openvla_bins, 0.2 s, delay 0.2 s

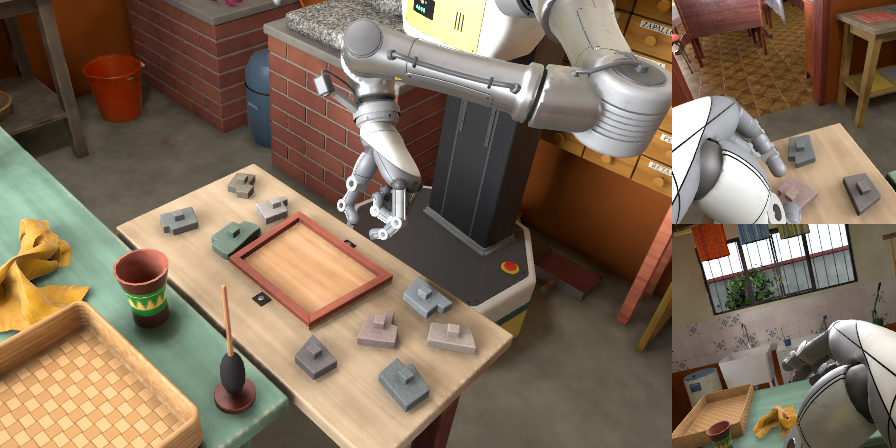R -154 -422 1079, 7 94 -34, -85 -12 -52, 104, tips 9 -10 133, 25 112 135, 7 113 135, -11 113 131. L 37 8 849, -38 88 28, -70 -47 54, 14, tips 16 -29 122, 18 -72 124, 6 -47 80, -11 -43 71. Camera 1365, 4 -78 -63

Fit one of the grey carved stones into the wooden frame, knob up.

128 128 128 128 128 128 255 128 128 128 128 128 128 128 128 128 128 128 128 128 130 130 128 128 128 31 128 128 128 128 128 128 128 128 128 128 128 128
